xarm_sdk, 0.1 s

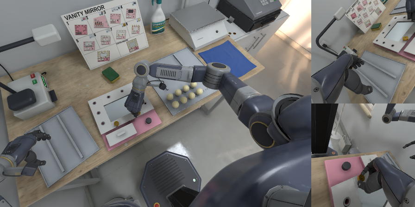R 432 36 928, 0 3 -100, -65 76 3, 9, tips 15 29 124, 16 63 125, 7 45 62, -10 43 56, -22 42 51. L 416 422 1043, 0 0 -100, -94 33 0, 74, tips 15 -2 125, 21 -91 126, 4 -91 125, -13 -92 122, -28 -94 108. Base. Camera 153 118 1611, 37 -24 -90, -49 -87 3
right.set_servo_cartesian([431.6, 36.3, 928.0, 178.4, 1.3, -139.6])
right.set_gripper_position(84)
right.move_thumb(14.8, 29.4, 123.8)
right.move_index(15.7, 62.7, 124.8)
right.move_middle(6.8, 45.1, 62.3)
right.move_ring(-10.0, 42.8, 56.1)
right.move_little(-22.1, 42.0, 50.9)
left.set_servo_cartesian([416.4, 421.8, 1042.5, -179.8, -0.1, -109.5])
left.set_gripper_position(659)
left.move_thumb(15.2, -2.0, 124.6)
left.move_index(21.2, -91.4, 125.6)
left.move_middle(4.1, -91.4, 125.3)
left.move_ring(-12.8, -91.6, 121.6)
left.move_little(-27.8, -93.7, 107.6)
base.move(0.0, 0.0, 0.0)

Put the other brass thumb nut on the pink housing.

right.set_servo_cartesian([431.8, 36.9, 927.4, 178.5, 1.2, -155.2])
right.set_gripper_position(0)
right.move_thumb(14.7, 39.9, 120.9)
right.move_index(17.1, 52.1, 121.4)
right.move_middle(6.8, 45.2, 62.3)
right.move_ring(-10.1, 42.9, 56.0)
right.move_little(-21.7, 42.1, 50.9)
left.set_servo_cartesian([416.5, 421.5, 1042.7, -179.8, -0.1, -109.5])
left.set_gripper_position(662)
left.move_thumb(15.1, -2.6, 124.5)
left.move_index(21.1, -90.7, 125.5)
left.move_middle(4.2, -90.8, 125.2)
left.move_little(-27.8, -93.8, 107.7)
